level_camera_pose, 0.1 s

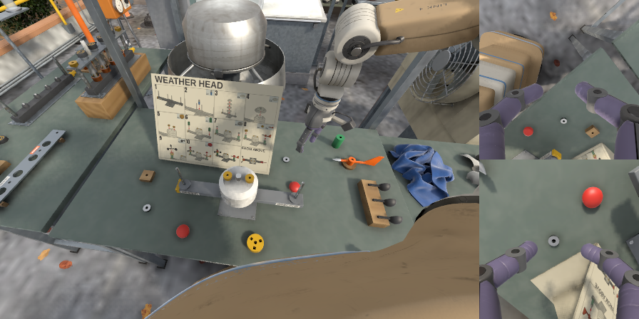R 209 451 390, 0 100 -1, -72 -1 -70, 45, tips 0 -31 146, 0 31 146. L -495 334 53, 0 100 0, -67 0 74, 33, tips 0 25 146, 0 -24 146. Base. Camera 599, 0 81 59, 100 0 0
R552613348500600499428499430045t500500500i500500500 L376583263500600500433500574033t500500500i500500500 B500500500

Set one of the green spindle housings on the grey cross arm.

R565617357500600500428499431045t500499500
